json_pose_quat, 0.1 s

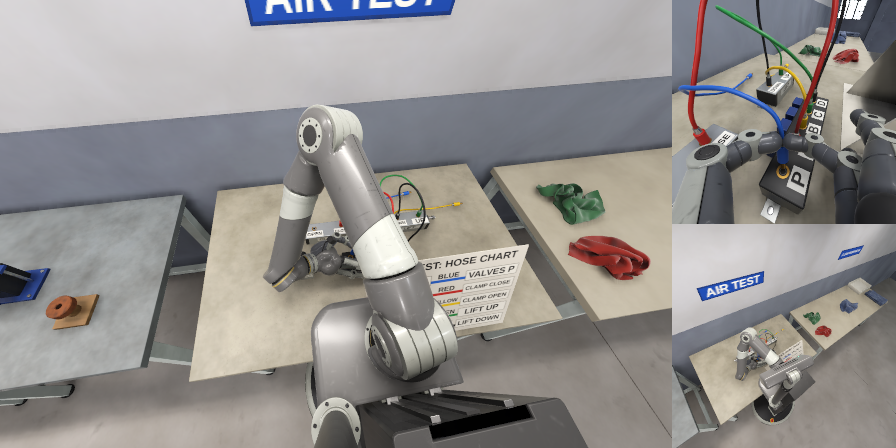R 378 13 101, 34 -86 -37, -93 -36 0, 0, tips 0 -15 157, 30 95 176, 0 9 160, -30 96 176. Base. Camera 9 145 849, 54 -9 -84, -16 -99 0
{"arm": {"position": [0.378, 0.013, 0.101], "rotation": [0.314, 0.684, -0.468, 0.463], "gripper": 0.000, "thumb": [0.000, -0.015, 0.157], "index": [0.030, 0.095, 0.176], "middle": [0.000, 0.009, 0.160], "ring": [-0.030, 0.096, 0.176]}, "base": [0.000, 0.000, 0.000]}

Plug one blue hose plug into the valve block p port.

{"arm": {"position": [0.379, 0.014, 0.096], "rotation": [0.314, 0.683, -0.469, 0.464], "thumb": [0.000, -0.002, 0.150], "index": [0.030, 0.094, 0.176], "middle": [0.000, -0.011, 0.147]}}
